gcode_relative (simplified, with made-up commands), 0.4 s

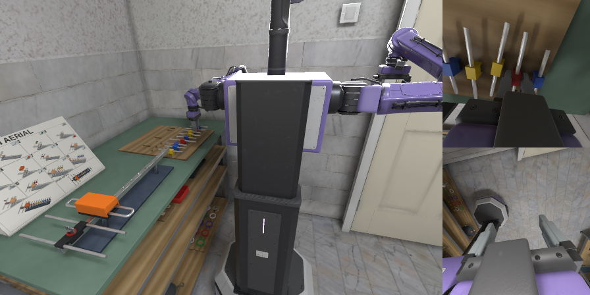R 322 -442 1066, 0 0 -100, 0 -100 0, 94. L 426 502 817, 0 0 -100, 100 -6 0, 23. Base. Camera -732 -41 1315, 85 28 -45, 28 -96 -5

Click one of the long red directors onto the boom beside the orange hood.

T2 G91 G1 X-2.3 Y2.2 Z17.3 A0.0 B0.0 C0.0 S0.0
